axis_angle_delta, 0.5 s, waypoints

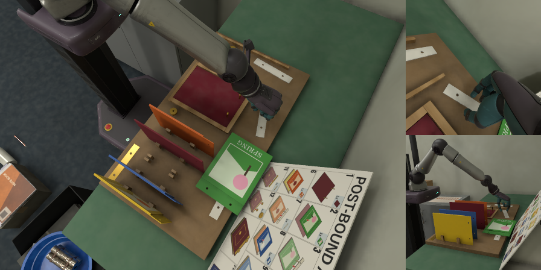R 707 66 49, 0 0 -100, 95 32 0, 14, tips 15 26 124, 15 67 125, 6 43 75, -10 40 67, -21 39 59. Base. Camera 741 -293 702, -21 27 -94, 84 53 -4

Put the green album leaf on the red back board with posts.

position: 0.7 -0.1 -1.5; rotation: 0.06 -0.18 0.98 0.5; gripper: 1.5; thumb: 0.0 0.0 0.0; index: -0.1 0.0 0.0; middle: 0.0 0.0 -0.1; ring: 0.0 0.0 -0.1; little: 0.0 0.0 0.0
base: 0.0 0.0 0.0
